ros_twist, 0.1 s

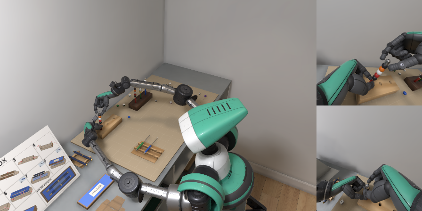R 746 -115 168, 4 58 -81, 100 -6 0, 10, tips 15 29 125, 15 64 125, 7 44 72, -9 39 65, -21 39 59. L 750 -102 79, -15 -86 -50, -98 18 0, 0, tips 15 -36 124, 16 -54 125, 6 -45 62, -10 -43 56, -22 -42 51. Base. Camera 10 905 1092, 29 -76 -58, -93 -36 1

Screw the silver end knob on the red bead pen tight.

right_twist: {linear: {x: -0.005, y: -0.011, z: 0.010}, angular: {x: 0.00, y: 0.00, z: 0.00}}
right_gripper: {position: 0.003}
right_thumb: {thumb_x: 0.000, thumb_y: 0.030, thumb_z: 0.000}
right_index: {index_x: 0.000, index_y: -0.030, index_z: 0.000}
right_middle: {middle_x: 0.000, middle_y: 0.000, middle_z: 0.000}
right_ring: {ring_x: 0.000, ring_y: 0.000, ring_z: 0.000}
right_little: {little_x: 0.000, little_y: 0.000, little_z: 0.000}
left_twist: {linear: {x: 0.000, y: 0.000, z: 0.000}, angular: {x: 0.00, y: 0.00, z: 0.00}}
left_gripper: {position: 0.000}
left_thumb: {thumb_x: 0.000, thumb_y: 0.000, thumb_z: 0.000}
left_index: {index_x: 0.000, index_y: 0.000, index_z: 0.000}
left_middle: {middle_x: 0.000, middle_y: 0.000, middle_z: 0.000}
left_ring: {ring_x: 0.000, ring_y: 0.000, ring_z: 0.000}
left_little: {little_x: 0.000, little_y: 0.000, little_z: 0.000}
cmd_vel: {linear: {x: 0.000, y: 0.000}, angular: {z: 0.00}}
